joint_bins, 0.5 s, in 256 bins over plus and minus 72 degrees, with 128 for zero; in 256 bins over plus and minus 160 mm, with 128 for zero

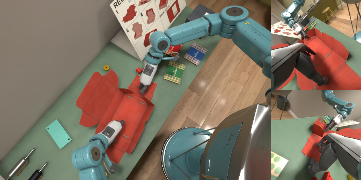R joints 71 51 -73 96 102 -57 -54, 489 -166 -1, 0 7 -100, 6 100 7, 31, tips 16 15 107, 16 78 107, 6 44 74. L joints 68 30 -59 86 88 -74 -51, 519 84 13, 1 -1 -100, 7 100 -1, 66, tips 16 9 122, 15 -100 125, 6 -44 74. Torso joints 222. Base. Camera 417 109 770, 13 -29 -95, -91 -42 0

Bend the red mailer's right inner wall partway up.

135 128 126 132 129 126 135 73 128 129 127 128 128 128 128 128 128 128 128 128 128 128 128 128 136 128 128 128 128 128 128 128 128 128 128 128 128 128
